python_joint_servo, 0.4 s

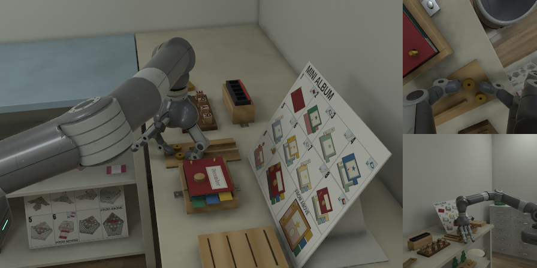R joints 6 69 83 88 -99 101 -106, 533 381 13, 0 0 -100, -89 45 0, 36, tips 0 -31 158, 30 123 159, 0 28 160, -30 124 157. Torso joints 654. Base. Camera 612 -726 746, -1 86 -52, 100 0 -3
arm.servo_j([0.100, 1.196, 1.440, 1.528, -1.736, 1.770, -1.845])
arm.gripper.move(0.036)
arm.move_thumb(0.000, -0.031, 0.158)
arm.move_index(0.030, 0.123, 0.159)
arm.move_middle(0.000, 0.028, 0.160)
arm.move_ring(-0.030, 0.124, 0.157)
torso.move(0.654)
base.move(0.000, 0.000, 0.000)

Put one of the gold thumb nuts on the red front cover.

arm.servo_j([0.100, 1.196, 1.440, 1.526, -1.736, 1.770, -1.846])
arm.gripper.move(0.026)
arm.move_thumb(0.000, -0.027, 0.158)
arm.move_index(0.030, 0.125, 0.157)
arm.move_middle(0.000, 0.023, 0.160)
arm.move_ring(-0.030, 0.125, 0.158)
